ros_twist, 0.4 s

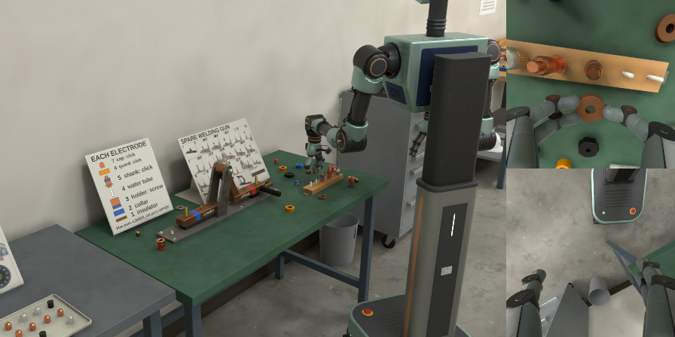R 327 -236 146, 0 0 -100, 0 100 0, 126, tips 0 -75 146, 12 74 147, -12 74 147. L 474 249 54, 0 0 -100, -57 82 0, 29, tips 0 24 129, 12 -22 130, -12 -21 130. Base. Camera -1560 1228 940, 88 -30 -36, -32 -95 -1

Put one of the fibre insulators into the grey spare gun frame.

right_twist: {linear: {x: -0.006, y: 0.000, z: 0.001}, angular: {x: 0.00, y: 0.00, z: 0.00}}
right_gripper: {position: 0.126}
right_thumb: {thumb_x: 0.000, thumb_y: 0.000, thumb_z: 0.000}
right_index: {index_x: 0.000, index_y: 0.000, index_z: 0.000}
right_middle: {middle_x: 0.000, middle_y: 0.000, middle_z: 0.000}
left_twist: {linear: {x: -0.160, y: 0.075, z: 0.116}, angular: {x: 0.01, y: 0.01, z: 0.43}}
left_gripper: {position: 0.014}
left_thumb: {thumb_x: 0.000, thumb_y: -0.008, thumb_z: -0.002}
left_index: {index_x: 0.000, index_y: 0.003, index_z: -0.001}
left_middle: {middle_x: 0.000, middle_y: 0.003, middle_z: -0.001}
cmd_vel: {linear: {x: 0.000, y: 0.000}, angular: {z: 0.000}}
